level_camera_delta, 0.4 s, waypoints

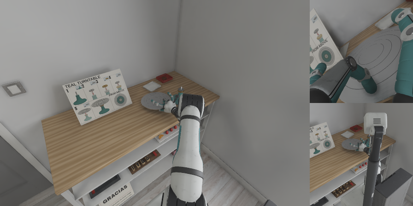R 47 718 903, -60 1 80, 1 100 -1, 75, tips 0 24 98, 80 -26 147, 30 48 150, -30 48 150, -80 -26 147. Base. Camera 799, 0 64 77, 100 0 0

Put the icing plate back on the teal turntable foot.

R502462497508500506489t500507486i500500500m497486499r503486499l501500500 B500500500
